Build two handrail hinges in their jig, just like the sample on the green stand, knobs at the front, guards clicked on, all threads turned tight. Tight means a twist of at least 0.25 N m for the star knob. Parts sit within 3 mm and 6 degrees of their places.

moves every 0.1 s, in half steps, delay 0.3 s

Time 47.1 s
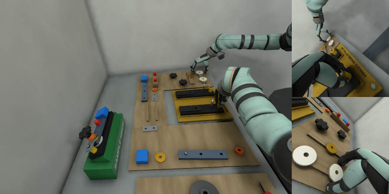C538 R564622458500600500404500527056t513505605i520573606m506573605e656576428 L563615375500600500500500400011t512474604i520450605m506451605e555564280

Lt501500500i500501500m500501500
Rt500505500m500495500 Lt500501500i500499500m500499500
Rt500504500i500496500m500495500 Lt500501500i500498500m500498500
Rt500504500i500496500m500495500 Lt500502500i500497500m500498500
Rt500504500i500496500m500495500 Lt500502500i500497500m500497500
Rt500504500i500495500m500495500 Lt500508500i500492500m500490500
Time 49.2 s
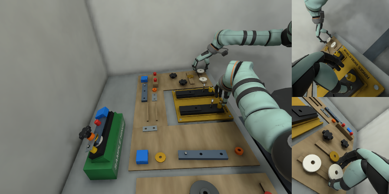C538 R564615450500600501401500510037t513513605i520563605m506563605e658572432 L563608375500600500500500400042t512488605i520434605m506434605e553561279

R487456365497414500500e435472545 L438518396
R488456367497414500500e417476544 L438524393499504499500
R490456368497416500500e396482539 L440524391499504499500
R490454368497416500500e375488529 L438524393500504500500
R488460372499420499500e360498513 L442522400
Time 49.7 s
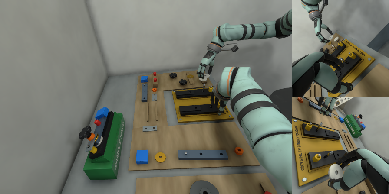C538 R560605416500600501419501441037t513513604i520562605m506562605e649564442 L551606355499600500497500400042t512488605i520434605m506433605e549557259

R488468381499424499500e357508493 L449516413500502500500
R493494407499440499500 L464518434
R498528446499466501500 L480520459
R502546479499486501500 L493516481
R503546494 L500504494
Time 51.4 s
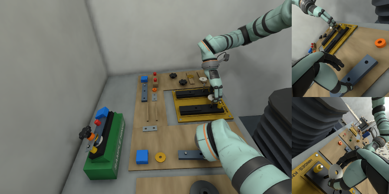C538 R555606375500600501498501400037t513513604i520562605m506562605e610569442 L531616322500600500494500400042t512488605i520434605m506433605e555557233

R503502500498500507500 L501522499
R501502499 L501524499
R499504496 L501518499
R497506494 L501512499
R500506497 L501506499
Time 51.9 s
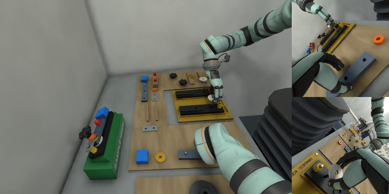C538 R555606376496600499498499400037t513513604i520562605m506562605e613570442 L531620323500600500493500400042t512488605i520434605m506433605e555559234

R503504500t499507499i500497500
hold
hold
hold
R501514499e506516489
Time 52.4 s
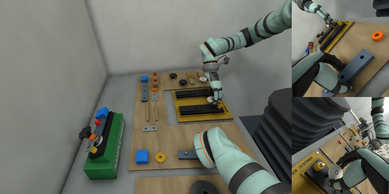C538 R555609375496600499498499400037t513513604i520562605m506562605e613571441 L531623323500600500493500400042t512488605i520434605m506433605e556561235

R501530499
R501536499
R504534499
R503524497t501508499
R501512499
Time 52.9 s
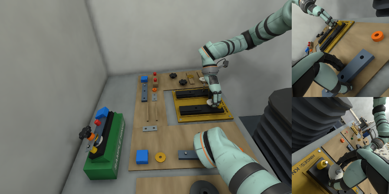C538 R555613375496600499498499400037t512513604i520562605m506562605e614574439 L531623323500600500493500400042t512488605i520434605m506433605e556561235

hold
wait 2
Rt501504500i500498500m500498500 Lt500495500i500505500m500505500
Rt499500500i500499500m500499500
Rt500499500i500501500m500501500 Lt500494500i500505500
Rt500499500i500502500m500502500 Lt500495500i500505500m500504500
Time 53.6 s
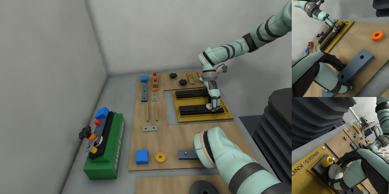C538 R555618375496600499498499400037t513513604i520562605m506562605e616577437 L531623323500600500493500400042t512488605i520434605m506433605e556561235

Rt500498500i500503500m500503500 Lt500498500i500505500m500504500
Rt500497500i500503500m500503500 Lt500501499i500505500m500504500
Rt500495500i500507500m500507500 Li499500500m500504501
Rt500497500 Lt500501500i500499500m500505500
Lm500505500
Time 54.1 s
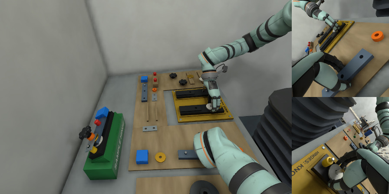C538 R555618375496600499498499400041t513511605i520564605m506564605e616577437 L531623323500600500493500400029t513482605i520441605m506440605e556561235

Lt501490499i500506499m499504498
Lt502479495i499511498m499507497
Lt503471491i498514496m499511495
R501492499 L501492499t502473491
R501482499 L501482499t502473491i498515496m500514495
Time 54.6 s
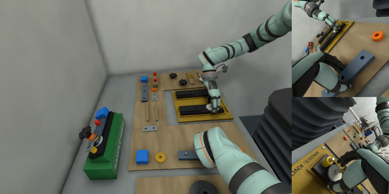C538 R555618375496600499498499400051t512508605i520571606m506571605e616577437 L531623323500600500493500400028t512484605i520442605m506445606e556561235

R500460500 L503470506i498515495m500514494
R500436503500502500500 L505462517m499514494
R488434520500514500500e491468522 L508460537
R467454549500532500500e507476519 L513464565500498500500
R445476575499550499500e515482516 L517462592
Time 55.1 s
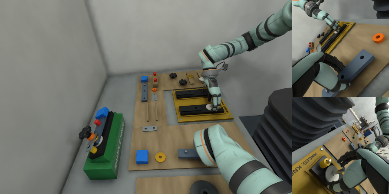C538 R555614375496600500498500400051t512508605i520571605m506571605e615575439 L531620323500600500493500400024t512481604i520445605m506444605e555560235

R432492596499562499500e518488510 L521458611500496500500
R424498606500570500500e514494506 L522454621
R423502607501572499500e504498501 L522452623501496501500
R423502607501572499500 L520454616
R423500607501572501500 L521460605501496501500
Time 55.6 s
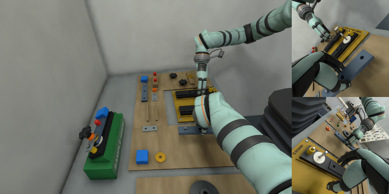C538 R544604391497600500464499407051t512508605i520571605m506571605e616568444 L534610343501600500495500400024t512482605i520445605m505445605e549556250

R423500607501572501500 L517480581
R422500606501572501500e462506489 L510510548
R422500606501574501500e451508486 L505520520
R422500606501574501500e441504485 L501510504
R427498600501568501500e435500482 L501500499
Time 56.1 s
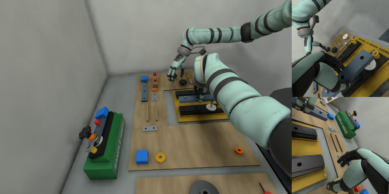C538 R522605421499600500413500450051t512508605i520571605m506571605e614567445 L540601373500600499498499400024t512482605i520445605m505445605e547550278

R435498591501562501500e433498479
R451504570503548500500
R469510543503530500500
R485510520503516500500
R497504506
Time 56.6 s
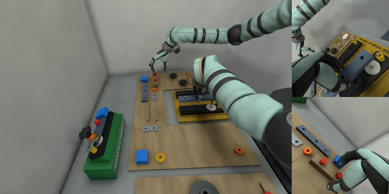C538 R502606450500600499401500512051t512508605i520571605m506571605e598567441 L540604376500600500498500400024t512482605i520445605m505445605e549552281

R501498499
R503498497501500501500
hold
hold
R500504497t500506500i500495500m500494500 L503498497500500497500
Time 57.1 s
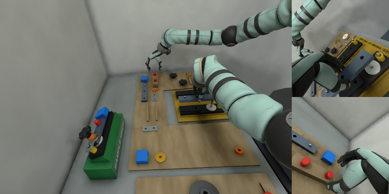C538 R497608456500600500404500527051t512508605i520571605m506571605e592567438 L540604376500600500498500400024t512482605i520445605m505445605e549552281

R500514497i500489500m500489500 L504500499
R503520497m500495500 L504500499
R503522497t500504500i500495500m500495500 L501500499
R503518497t500504500i500498500 L501504499
R501512499t500504500 L501506499
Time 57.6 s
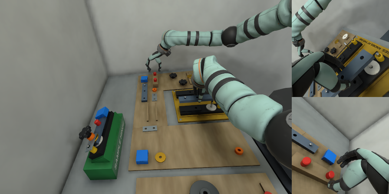C538 R497610456500600500404500527043t512511605i520566606m506566606e592567438 L540605376501600500498500400024t512482605i520445605m505445605e549552281

Rt500502500i500498500m500498500 L501504499
Rt501511498i499494499m500494498 L503502497
R503496497t500502500i499500500m500499500
Ri500502500m500501500
hold
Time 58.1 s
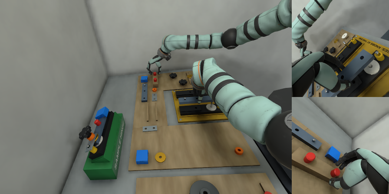C538 R497615456500600500404500527032t513516605i520560606m506561606e592569436 L540607377501600500498500400024t512482605i520445605m505445605e550554282

Rt500498500
hold
hold
R503494497
L501496496
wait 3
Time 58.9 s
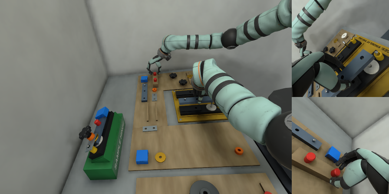C538 R497615456500600500404500527030t513518604i520561605m506560605e592569436 L540607377501600500498500400024t512482605i520445605m505445605e550554282

L503512497
L503528497
L503534497
L504532499t502472490m500512495
L503520500
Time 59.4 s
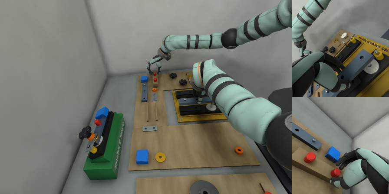C538 R497615456500600500404500527030t513518604i520561605m506560605e592569436 L540609376501600500498500400024t512482605i520445605m505445605e550555282

L501508499
L503502497
hold
hold
Rt500503500i500497500m500497500 Lt502479494i499510497m499510496
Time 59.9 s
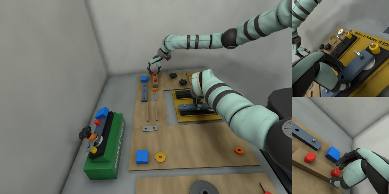C538 R497615456500600500404500527030t513518604i520561605m506560605e592569436 L540616377501600500498500400024t512481604i520445605m506445605e553559283

Rt500505500i500495500m500495500 Lt500493499i500504499m500503499
Ri500495500m500495500 Lt500501500i500499500m500499500
Rt500504500i500494500m500495500 Lt500501500m500499500
Rt500504500i500494500m500495500 Lt500501500i500498500m500498500
Ri500494500m500495500 Lt500502500i500498500m500498500
Rt500503500i500494500m500495500 Lt500504500i500494500m500494500
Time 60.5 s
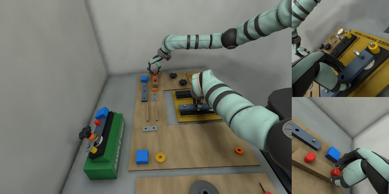C538 R497615456500600500404500527022t513522604i520557605m506556605e592569436 L540616376501600500498500400027t512483605i520444605m506444606e553559283

Rt500499500i500494500m500497500 Lt501508500i500490500m500490500
Rt500503499i499498499m500499499 Lt501506500i500491500
Rt501508498i499497498m499497498 Lt501503500
Rt501511497
Rt501508498
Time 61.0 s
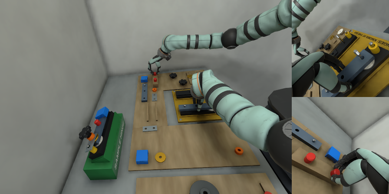C538 R497615456500600500404500527013t513524605i521550606m506551606e592569436 L540616376501600500498500400038t512487605i520437606m506437606e553559283

R503492497i499496499m500497499
R504474496m500496499 L503486497
R506456492500498500500 L501474496
R519450468500490500500 L496458490
R535454438500478500500 L488450481
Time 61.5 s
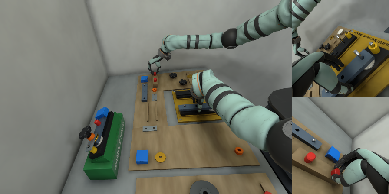C538 R497615456500600500404500527012t513526604i520550605m505551605e592569436 L540616376501600500498500400046t513491605i520432606m506432606e553559283

R548468412500468500500t500508498i499495498m500496498 L471470458
R557482395500462500500t500509497m500495498 L452496435500500503500
R560492389499458499500t500510497 L435512415
R562494385499456499500 L424518401500500503500
R562494385499458499500e531510501 L420520397500500503500
